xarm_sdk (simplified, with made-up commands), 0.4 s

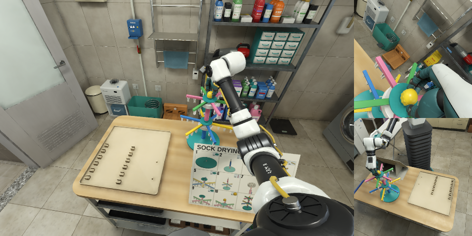R 544 -519 361, 0 0 -100, 94 -34 0, 20, tips 9 29 124, 24 65 125, 6 64 124, -10 43 56, -22 42 51. Base. Head -30 42. Camera 65 -49 790, 64 -37 -67, -50 -87 0
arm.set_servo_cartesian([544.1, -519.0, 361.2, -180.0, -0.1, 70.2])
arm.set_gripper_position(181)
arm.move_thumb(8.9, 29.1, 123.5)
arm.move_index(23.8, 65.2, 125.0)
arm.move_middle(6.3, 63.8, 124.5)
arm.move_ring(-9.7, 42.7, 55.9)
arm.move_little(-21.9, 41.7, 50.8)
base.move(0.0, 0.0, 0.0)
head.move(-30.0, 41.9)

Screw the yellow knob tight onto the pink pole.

arm.set_servo_cartesian([544.8, -518.0, 362.6, -179.9, -0.2, 88.0])
arm.set_gripper_position(275)
arm.move_thumb(8.1, 23.8, 123.6)
arm.move_index(23.9, 70.9, 125.1)
arm.move_middle(6.2, 69.5, 124.7)
arm.move_ring(-9.8, 43.0, 55.8)
arm.move_little(-21.4, 41.3, 51.3)
base.move(0.1, 0.2, 0.0)
